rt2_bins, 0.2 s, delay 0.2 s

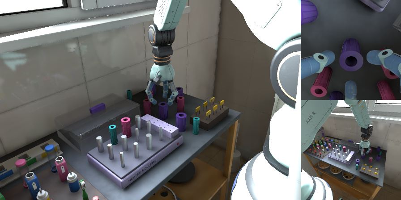R 482 -149 844, 0 0 -100, 100 4 0, 51, tips 0 -34 147, 29 17 146, -30 17 146. Base. Camera -95 445 1272, 66 -60 -46, -69 -72 -5

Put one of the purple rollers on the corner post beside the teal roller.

0 128 128 119 128 128 128 199 128 131 128 126 127 128 131 126 128 128 128 128
